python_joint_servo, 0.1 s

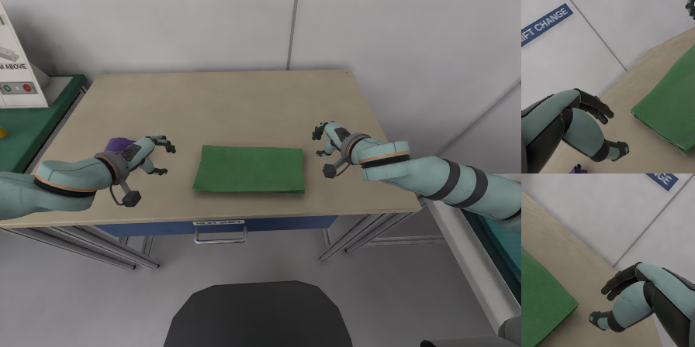R joints 40 65 -43 132 37 -73 96, 492 -174 222, 36 20 -91, 92 8 38, 29, tips 13 19 104, 17 60 105, 3 60 105. L joints 57 88 -71 137 19 -43 104, 457 206 225, 33 -26 -91, -88 28 -40, 40, tips 13 -13 104, 18 -66 105, 4 -66 105. Torso joints 238. Base. Head -3 49. Camera 137 -4 630, 55 -3 -83, -5 -100 1
right.servo_j([0.698, 1.129, -0.755, 2.305, 0.646, -1.279, 1.675])
right.gripper.move(0.029)
right.move_thumb(0.013, 0.019, 0.104)
right.move_index(0.017, 0.060, 0.105)
right.move_middle(0.003, 0.060, 0.105)
left.servo_j([1.001, 1.543, -1.241, 2.385, 0.324, -0.753, 1.822])
left.gripper.move(0.040)
left.move_thumb(0.013, -0.013, 0.104)
left.move_index(0.018, -0.066, 0.105)
left.move_middle(0.004, -0.066, 0.105)
torso.move(0.238)
base.move(0.000, 0.000, 0.000)
head.move(-0.051, 0.849)

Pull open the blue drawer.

right.servo_j([0.697, 1.129, -0.756, 2.305, 0.645, -1.279, 1.675])
right.move_index(0.017, 0.061, 0.105)
left.servo_j([1.217, 1.590, -1.381, 2.303, 0.686, -0.639, 1.484])
left.gripper.move(0.050)
left.move_thumb(0.013, -0.008, 0.104)
left.move_index(0.018, -0.070, 0.105)
left.move_middle(0.004, -0.070, 0.105)
head.move(-0.052, 0.852)
